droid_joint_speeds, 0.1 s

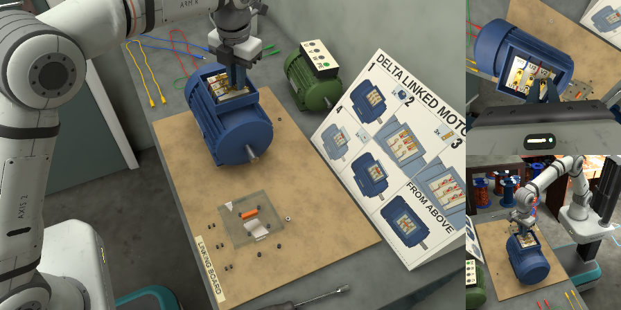R joints -27 31 73 0 76 -4, 602 273 240, 1 0 -100, 51 -86 0, 14. Torso joints 402. Base. Camera 374 -309 754, 21 59 -78, 92 -39 -5

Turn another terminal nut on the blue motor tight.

[-0.02, 0.00, -0.02, -0.03, 0.02, -2.22, 0.87, 0.000, 0.000, 0.000, 0.00]
